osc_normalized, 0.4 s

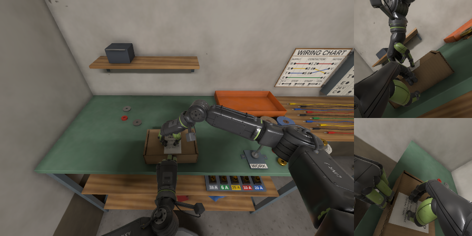R 464 10 89, 0 1 -100, 19 98 1, 26, tips 13 26 124, 23 67 125, 6 67 124, -10 41 62, -21 40 56. L 383 2 45, 65 -3 -76, -76 3 -65, 21, tips 15 -29 124, 23 -65 125, 6 -64 125, -10 -41 66, -21 -39 60. Base. Camera 104 -4 593, 72 -3 -69, -5 -100 0

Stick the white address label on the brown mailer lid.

[-0.100, 0.002, 0.001, -0.004, 0.000, -0.001, 0.39, -0.004, -0.007, -0.003, 0.000, 0.000, 0.000, 0.000, 0.000, 0.000, 0.001, 0.000, 0.015, 0.003, -0.001, 0.006, 0.000, 0.000, 0.000, 0.000, 0.000, 0.000, 0.56, 0.000, 0.000, 0.000, 0.000, 0.000, 0.000, 0.000, 0.000, 0.000, 0.000, 0.000, 0.000, 0.000, 0.000, 0.000, 0.000, 0.000, 0.000]
